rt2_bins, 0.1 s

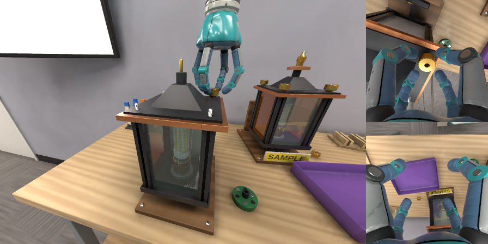R 274 -327 1096, 1 -1 -100, 76 65 0, 78, tips 0 -46 123, 45 0 123, 0 46 123, -46 0 123. L 459 -1 1032, 0 0 -100, 88 -48 0, 39, tips 0 26 123, 26 0 123, 0 -26 123, -27 0 123. Base. Head 10 24. Camera 168 16 1073, 90 16 -41, 18 -98 0

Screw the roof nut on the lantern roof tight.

0 128 128 128 128 128 128 97 128 128 128 128 128 128 128 128 128 128 128 128 128 128 128 128 128 167 176 128 128 128 128 128 128 128 128 128 128 128 128 128 128 128 128 128
